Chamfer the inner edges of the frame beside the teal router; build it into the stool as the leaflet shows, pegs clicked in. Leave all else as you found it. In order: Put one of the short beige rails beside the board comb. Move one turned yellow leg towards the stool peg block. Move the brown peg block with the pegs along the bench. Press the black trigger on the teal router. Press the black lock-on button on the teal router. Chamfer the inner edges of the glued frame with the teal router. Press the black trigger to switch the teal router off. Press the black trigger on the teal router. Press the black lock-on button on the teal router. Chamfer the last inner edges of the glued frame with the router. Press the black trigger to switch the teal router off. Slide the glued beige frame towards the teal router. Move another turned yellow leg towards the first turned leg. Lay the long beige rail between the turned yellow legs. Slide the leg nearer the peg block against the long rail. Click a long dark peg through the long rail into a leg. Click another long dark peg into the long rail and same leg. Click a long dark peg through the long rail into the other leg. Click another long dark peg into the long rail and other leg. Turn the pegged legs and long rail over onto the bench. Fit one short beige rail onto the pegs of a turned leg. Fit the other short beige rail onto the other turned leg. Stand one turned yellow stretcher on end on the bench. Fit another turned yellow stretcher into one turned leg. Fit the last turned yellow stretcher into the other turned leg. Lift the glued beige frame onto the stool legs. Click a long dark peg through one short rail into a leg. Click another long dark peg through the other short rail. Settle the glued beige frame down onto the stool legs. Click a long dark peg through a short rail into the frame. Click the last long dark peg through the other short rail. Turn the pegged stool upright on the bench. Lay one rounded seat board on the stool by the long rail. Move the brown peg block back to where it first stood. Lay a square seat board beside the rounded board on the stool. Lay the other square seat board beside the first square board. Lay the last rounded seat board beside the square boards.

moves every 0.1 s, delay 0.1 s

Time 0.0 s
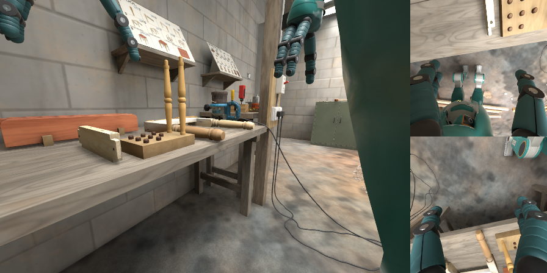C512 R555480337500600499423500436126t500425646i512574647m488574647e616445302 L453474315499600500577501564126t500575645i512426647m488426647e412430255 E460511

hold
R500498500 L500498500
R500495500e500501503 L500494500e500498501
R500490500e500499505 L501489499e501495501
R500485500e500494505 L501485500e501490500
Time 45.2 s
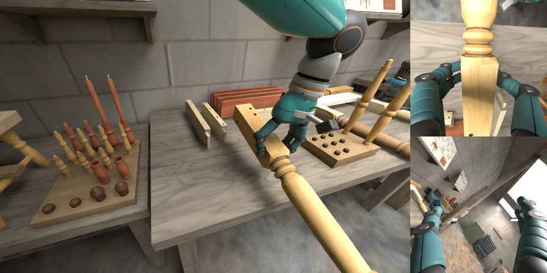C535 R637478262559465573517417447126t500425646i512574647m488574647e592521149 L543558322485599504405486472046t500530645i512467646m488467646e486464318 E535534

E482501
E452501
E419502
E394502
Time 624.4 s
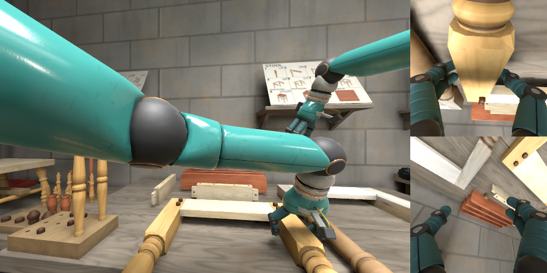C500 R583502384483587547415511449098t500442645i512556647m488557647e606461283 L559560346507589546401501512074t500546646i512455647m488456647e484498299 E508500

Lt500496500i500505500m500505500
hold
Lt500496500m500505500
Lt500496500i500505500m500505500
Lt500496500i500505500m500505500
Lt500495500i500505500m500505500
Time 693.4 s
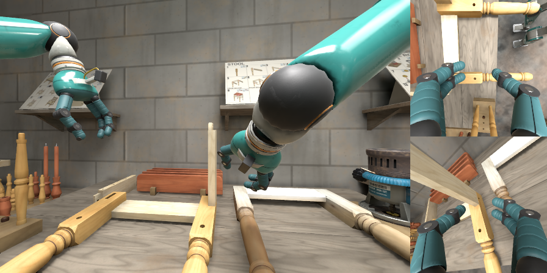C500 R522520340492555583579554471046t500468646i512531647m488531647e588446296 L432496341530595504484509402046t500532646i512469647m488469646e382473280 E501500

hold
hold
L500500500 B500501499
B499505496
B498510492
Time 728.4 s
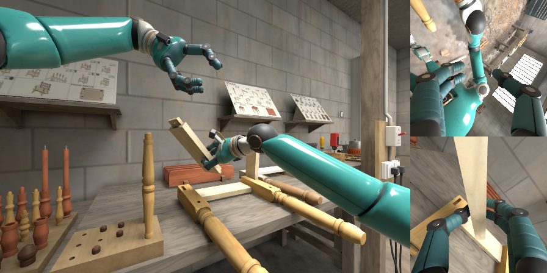C500 R502516385442527577547435559016t500483645i512516647m488516646e583532291 L502465332577557472563425521048t500533645i512468646m488468646e427469291 E487500

R473491516489512523500
R480497522487514522500
R483502523486515520500
R482506520486515519500
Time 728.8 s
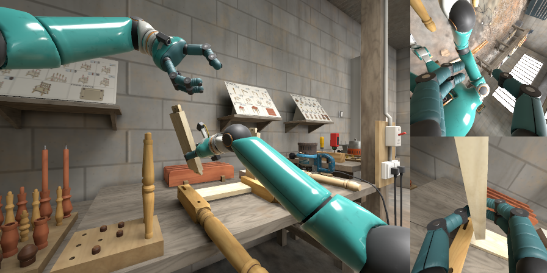C500 R491514392448523582575467557016t500484645i512516647m488516646e560537290 L502465332577557472563425521048t500533645i512468646m488468646e427469291 E487500

R482508515486514518500
R484509510488512515500
R488507505492508510500
R494504502
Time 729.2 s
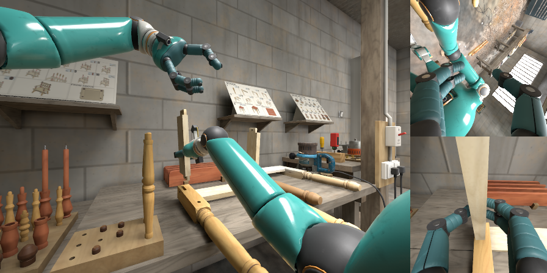C500 R483519398457528586589498545016t500484645i512516647m488516646e540535288 L502465332577557472563425521048t500533645i512468646m488468646e427469291 E487500

hold
hold
hold
E504500
E516500
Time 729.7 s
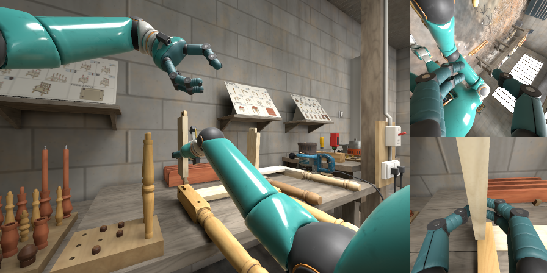C500 R483519399458528586590501544016t500484645i512516647m488516646e537535288 L502465332577557472563425521048t500533645i512468646m488468646e427469291 E487500

E528500
E528500
hold
hold
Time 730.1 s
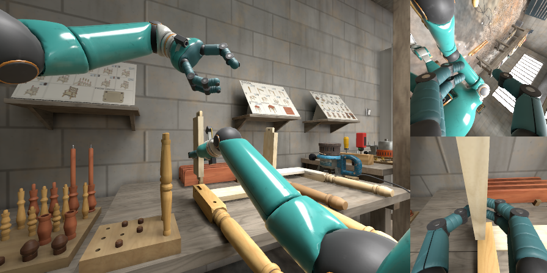C500 R500519400467528590594501534016t500484645i512516647m488516646e543535284 L513465331574557465564425514048t500533645i512468646m488468646e434469299 E493500

hold
hold
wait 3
R500502500
R500505500501500501500
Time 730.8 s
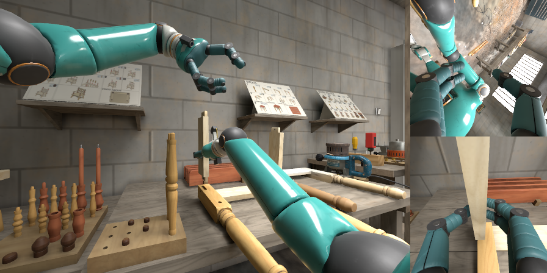C500 R503519400468528591594500533016t500484645i512516647m488516646e544535283 L515465331574557463565425513048t500533645i512468646m488468646e435469300 E494500

R500509501502500501500
R500510501503499501500
R499510501503499501500
R500510501503499501500
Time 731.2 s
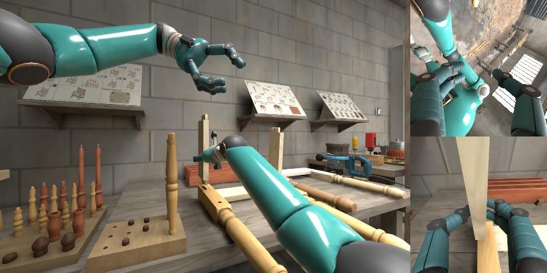C500 R503523400467525591594501533016t500484645i512516647m488516646e544536282 L515465331574557463565425513048t500533645i512468646m488468646e435469300 E494500

R500508501502499501500
R500506501502500501500
Rt500527486i500475488
hold
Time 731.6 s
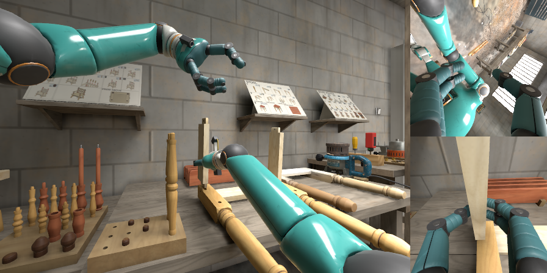C500 R503527401467522592594501534016t500484645i512516647m488516646e545538280 L515465331574557463565425513048t500533645i512468646m488468646e435469300 E494500

hold
hold
R501501500
R501503500500499499500
R501505500
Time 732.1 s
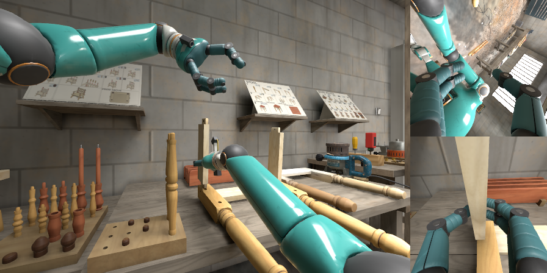C500 R503527401467521592594501534016t500483645i512516647m488516646e545538280 L515465331574557463565425513048t500533645i512468646m488468646e435469300 E494500

R500505500e505502500
R500505500
R500504500
hold
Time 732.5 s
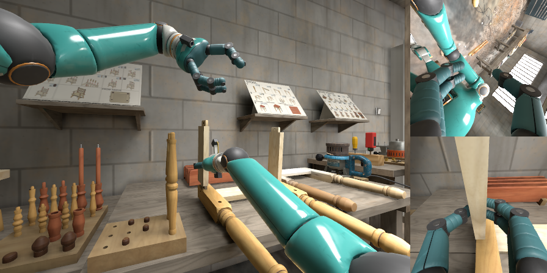C500 R503529401466522592594500535016t500483645i512516647m488516646e547538280 L515465331574557463565425513048t500533645i512468646m488468646e435469300 E494500

hold
hold
R500502500
R500504500
R500505500
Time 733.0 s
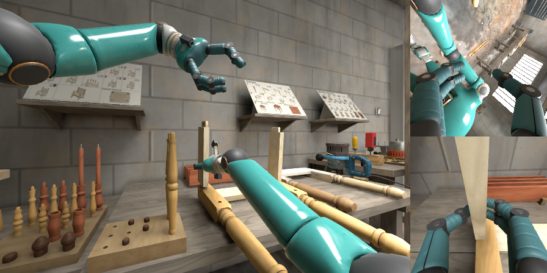C500 R503530401466522592594500535016t500483645i512516647m488516646e547538280 L515465331574557463565425513048t500533645i512468646m488468646e435469300 E494500

R500506500
R500507500
R500506500
R500505500
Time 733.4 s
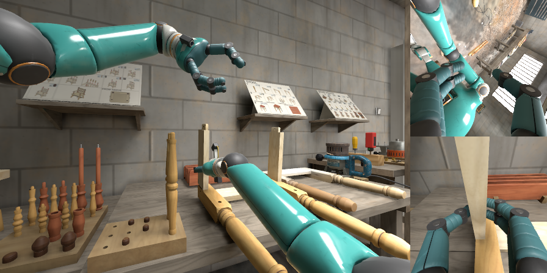C500 R503533401466522592594500535016t500483645i512516647m488516646e547539279 L515465331574557463565425513048t500533645i512468646m488468646e435469300 E494500

R500504500
hold
hold
Rt500514494i500487495m500488495
Rt500501500i500499500m500499500
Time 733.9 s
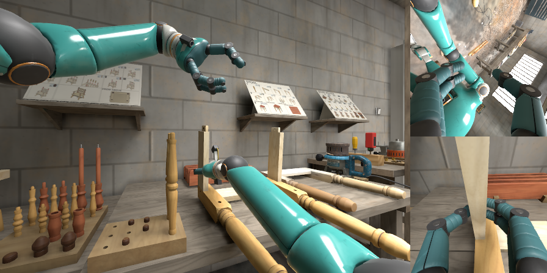C500 R503534401466521592594500535016t500483645i512516647m488516646e547539279 L515465331574557463565425513048t500533645i512468646m488468646e435469300 E494500

Rt500499500i500501500m500501500
R500501500t500498500i500503500m500503500
Rt500497500i500503500m500503500
Rt500492500i500509499m500508500
